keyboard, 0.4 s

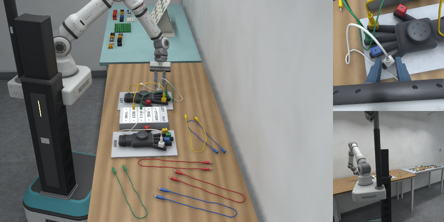R -27 983 1945, -4 82 -57, -100 0 7, 28. Base. Camera 1051, 1 51 86, 100 -1 0

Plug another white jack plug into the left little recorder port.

> a1 r53 w38 i1 q1 j2
